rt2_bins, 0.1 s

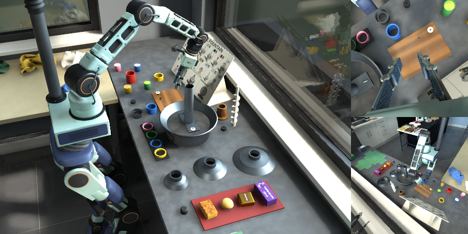R 508 197 906, -36 11 -93, 31 95 -1, 44. Base. Camera -76 -1336 1971, 28 74 -62, 94 -35 0

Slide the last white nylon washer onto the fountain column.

0 119 146 120 128 129 143 174 128 128 128
